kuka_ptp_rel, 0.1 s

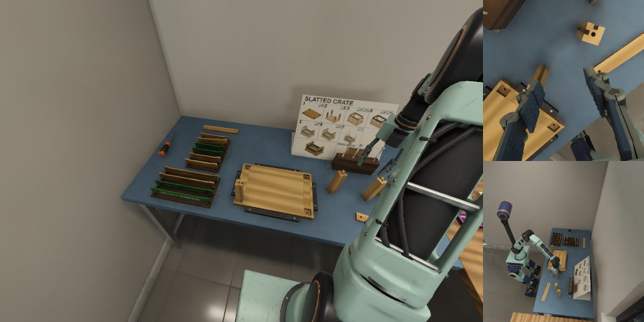R joints 15 31 -14 90 9 60 1, 511 -222 198, 0 0 -100, -54 -84 0, 58. Torso joints 368. Base. Head 12 48. Camera -3 151 695, 66 14 -74, 20 -98 0

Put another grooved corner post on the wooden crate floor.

PTP_REL {A1 1.93, A2 2.61, A3 -0.32, A4 -4.12, A5 0.49, A6 1.61, A7 -0.56}
